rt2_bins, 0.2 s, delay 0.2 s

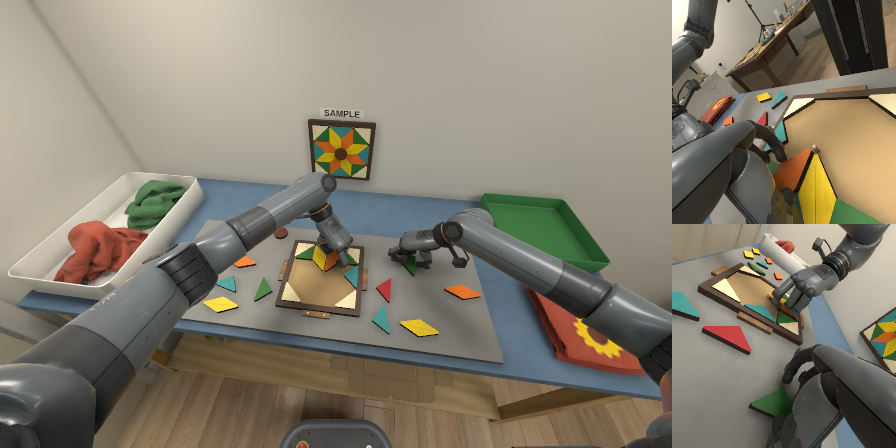R 545 -216 21, -1 0 -100, 42 91 -1, 25, tips 17 18 108, 27 75 109, 6 44 75, -13 40 66. L 555 2 33, 0 0 -100, 67 75 -1, 19, tips 17 -22 108, 26 -71 109, 6 -45 64, -14 -43 56. Base. Camera 130 -1 632, 68 0 -73, -1 -100 0

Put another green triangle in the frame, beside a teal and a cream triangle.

0 128 128 128 128 128 128 188 128 128 128 128 128 128 128 128 128 128 128 128 128 128 128 128 128 128 244 128 128 128 128 128 128 128 128 128 128 128 128 128 128 128
